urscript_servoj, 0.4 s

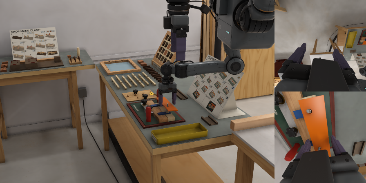R joints -20 -2 5 110 17 -90 53, 307 -297 86, 0 0 -100, -97 -25 0, 70. L joints 0 135 4 111 -74 43 119, 371 466 593, 0 0 -100, 0 -100 0, 94. Torso joints 742. Base. Camera 540 1539 883, -3 -93 -36, -100 4 -2
servoj([-0.3514, -0.0318, 0.0929, 1.9243, 0.2941, -1.5699, 0.9262]) # right
rq_move(64) # right
servoj([0.0031, 2.3551, 0.0708, 1.9371, -1.2905, 0.7457, 2.0757]) # left
rq_move(0) # left
set_torso([0.742])
set_base([0.000, 0.000, 0.0000])

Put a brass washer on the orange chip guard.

servoj([-0.3375, -0.0182, 0.1301, 1.9876, 0.2905, -1.6522, 0.9000]) # right
set_base([0.000, 0.000, -0.0001])
